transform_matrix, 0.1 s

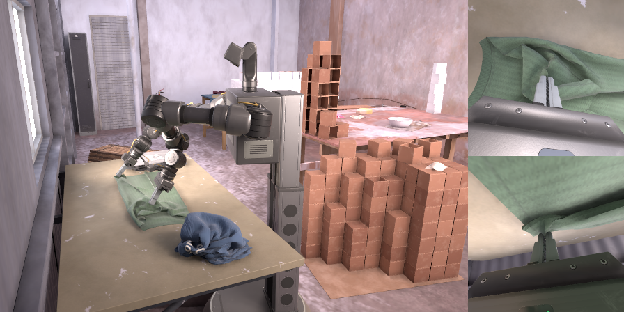R 690 -412 835, 65 17 -74, -26 97 0, 3. L 478 40 851, 51 14 -85, 26 -97 0, 3. Base. Camera 331 1533 1467, -13 -95 -27, -99 14 0
right matrix: -0.718 -0.258 0.646 0.690 -0.192 0.966 0.172 -0.412 -0.669 0.000 -0.743 0.835; gripper: 0.003
left matrix: 0.820 0.261 0.510 0.478 0.221 -0.965 0.138 0.040 0.529 0.000 -0.849 0.851; gripper: 0.003
base: 0.000 0.000 0.000

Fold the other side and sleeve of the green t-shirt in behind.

right matrix: -0.729 -0.249 0.638 0.693 -0.187 0.968 0.165 -0.410 -0.658 0.001 -0.753 0.851; gripper: 0.000
left matrix: 0.814 0.261 0.519 0.485 0.221 -0.965 0.139 0.041 0.537 0.002 -0.844 0.889; gripper: 0.000
